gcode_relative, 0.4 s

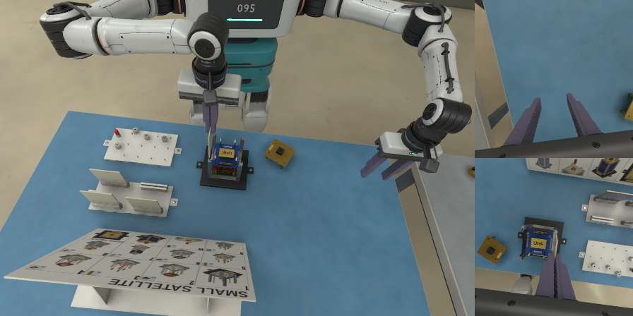R 425 -115 1070, 0 0 -100, -20 -98 0, 2. L 559 349 989, 0 0 -100, -20 -98 0, 52. Base. Camera 834 -138 1603, -50 13 -86, 12 99 8

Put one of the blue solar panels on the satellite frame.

T1 G91 G1 X-0.3 Y0.1 Z-9.1 A0.0 B0.0 C0.0 S0.0
